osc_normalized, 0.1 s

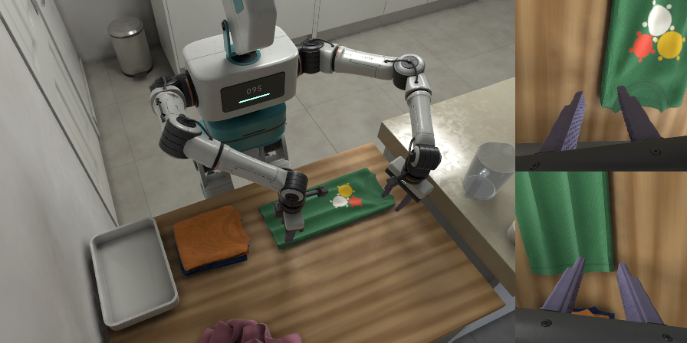R 479 -34 883, -11 2 -99, 96 -24 -11, 48. L 510 317 881, -17 0 -99, -95 -26 16, 48. Base. Camera 1042 -337 1952, -59 22 -78, 38 93 -2

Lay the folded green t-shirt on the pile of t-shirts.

[-0.028, 0.016, 0.026, -0.007, -0.032, -0.078, 0.25, 0.005, -0.027, 0.023, 0.013, -0.019, 0.073, 0.23, 0.000, 0.000, 0.000]
